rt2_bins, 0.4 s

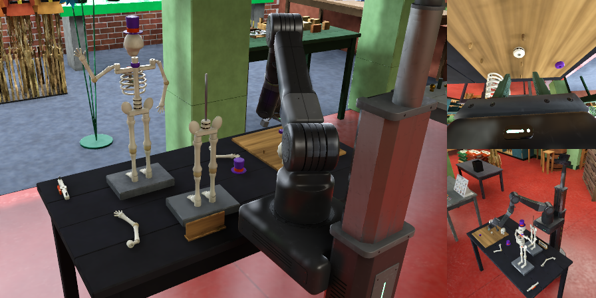R 594 -454 88, 5 -60 -80, 100 8 0, 47. Base. Camera -631 731 814, 74 -51 -44, -56 -83 3

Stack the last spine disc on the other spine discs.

0 127 130 97 128 128 128 146 128 128 128
